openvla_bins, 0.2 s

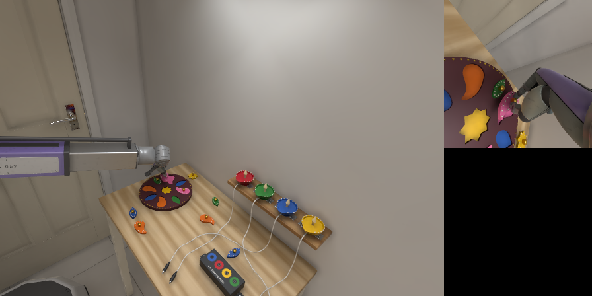R -288 125 1207, 21 68 70, -64 -45 62, 0, tips 15 35 121, 16 57 121, 7 33 70, -8 29 64, -17 31 56. Base. Camera 825, 8 -85 -53

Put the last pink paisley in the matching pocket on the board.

142 129 142 127 136 133 0 128 128 128 128 128 128 128 128 128 128 128 128 128 128 128 128 128 128
